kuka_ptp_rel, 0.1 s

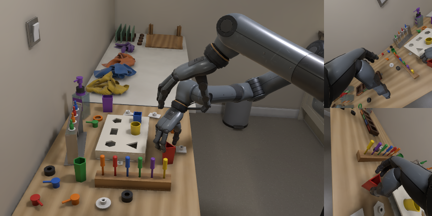R joints 30 35 -29 96 46 -67 -1, 634 -147 85, 0 0 -100, 79 61 0, 47, tips 17 15 124, 26 78 125, 6 78 125, -13 40 66. L joints 92 61 -64 83 -99 74 -146, 639 100 394, 1 0 -100, -98 17 -1, 96, tips 17 13 122, 29 -106 123, 6 -107 125, -18 -107 121. Torso joints 653. Base. Camera 793 831 764, -11 -88 -47, -99 10 6

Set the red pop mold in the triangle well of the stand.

R: PTP_REL {A1 -0.26, A2 -0.24, A3 -0.28, A4 -0.57, A5 -0.25, A6 0.70, A7 -0.27}
R: GRIP(37.9)
R: SET_thumb({thumb_x 0.0, thumb_y 1.2, thumb_z 0.0})
R: SET_index({index_x -0.6, index_y -2.1, index_z 0.0})
R: SET_middle({middle_x 0.0, middle_y -1.8, middle_z 0.0})
